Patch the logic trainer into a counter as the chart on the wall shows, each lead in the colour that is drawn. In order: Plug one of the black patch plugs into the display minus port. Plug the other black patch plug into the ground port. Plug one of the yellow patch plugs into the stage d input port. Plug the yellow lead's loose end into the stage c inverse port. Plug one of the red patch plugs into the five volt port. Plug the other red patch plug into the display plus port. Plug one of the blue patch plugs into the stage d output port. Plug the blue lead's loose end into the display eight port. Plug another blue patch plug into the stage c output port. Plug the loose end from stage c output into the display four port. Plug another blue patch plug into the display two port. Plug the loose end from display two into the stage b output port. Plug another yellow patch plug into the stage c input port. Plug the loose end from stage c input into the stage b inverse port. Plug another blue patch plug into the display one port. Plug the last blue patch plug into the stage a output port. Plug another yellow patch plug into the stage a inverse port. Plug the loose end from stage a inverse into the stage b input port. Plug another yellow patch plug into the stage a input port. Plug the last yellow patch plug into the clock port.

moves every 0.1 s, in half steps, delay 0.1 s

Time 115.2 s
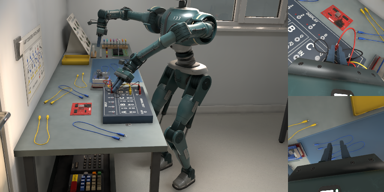C521 R424614778482598499495500600026e468565845 L462643637443570456439501579009e548561634

hold
hold
hold
R501504498499504497500 L507494504503500499500
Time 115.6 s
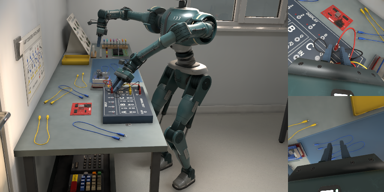C521 R424614778482598499495500600026e468565845 L462643637443570456439501579025e548561634

R504508493500512493500 L517484511504502498500
R508514484498528484500 L533462522
R514520476498544474500 L553438533501500498500
R517520468495556468500 L572420521505494496500
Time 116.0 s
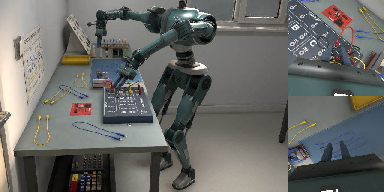C521 R426617775493600500514501599026e464563842 L469636641444571457439500580025e553555632

R518514462492562466500 L585416494509486489500
R518508454487564465500 L599426470514480483500
R518502452482562466500 L609446455518476481500e607472473
R516500451477562470500 L617466446518474481500e617494472
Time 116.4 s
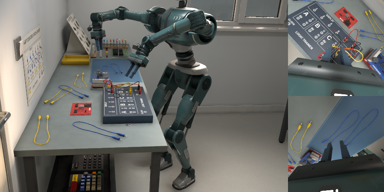C521 R429619767516598489556500583026e460563836 L488621637456580458430499571025e571544627

R514498449476564472500 L624480443519474482500e619500480
R513502448473564475500 L626488444521474483500e623518485
R508508448471564478500 L626494444521474483500e623534493
R508518448468564483500 L627498443521474483500
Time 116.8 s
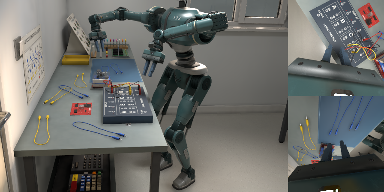C521 R432620756522590462587500549026e462564839 L514617625474589463418500557025e597548623

R507530447466566487500 L626496444523474484500
R504556450466562490500 L625494446523474487500
R501590455468554493500 L623492445523474487500
R499604466475542498500 L613490450522476488500
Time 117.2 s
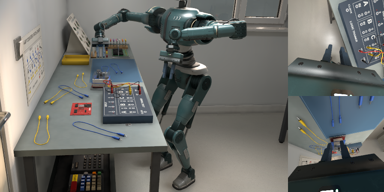C521 R433631745506576435600499508026e466568843 L539616614488596475409500542025e620556627

R499600480484528502500 L596486456518480491500
R499578490492514502500 L574486468513486494500
R499552497497506501500 L549490477508490496500
R498528499e487500487 L528494487505494496500
